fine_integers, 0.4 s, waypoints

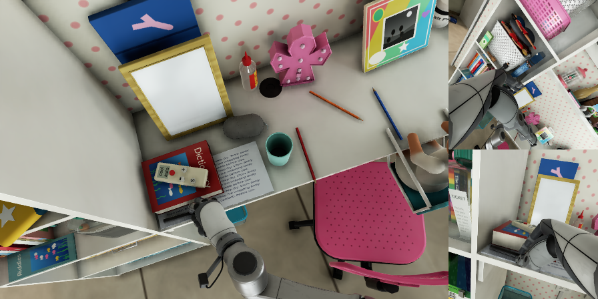R 724 -312 789, 58 5 -81, 61 -69 39, 0, tips 17 40 135, 18 61 136, 7 47 80, -11 43 72. L 587 12 1405, -17 -97 -18, -96 12 27, 104, tips 9 10 133, 25 -112 135, 7 -113 135, -11 -113 131. Camera 493 -305 1618, 27 -23 -94, -88 -46 -14
72417,-31184,78891,25849,11291,8594,0,1676,3997,13455,1767,6090,13586,656,4710,8040,-1064,4342,7154,58661,1207,140523,13509,-12227,8065,10370,877,986,13311,2492,-11248,13484,652,-11251,13532,-1136,-11323,13129

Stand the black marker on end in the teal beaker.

72345,-31371,78771,25861,11291,8580,0,1661,4003,13454,1738,6062,13582,729,4707,7996,-1139,4340,7168,58677,1214,140518,13508,-12235,8071,10370,877,986,13311,2493,-11248,13484,652,-11251,13532,-1136,-11323,13129
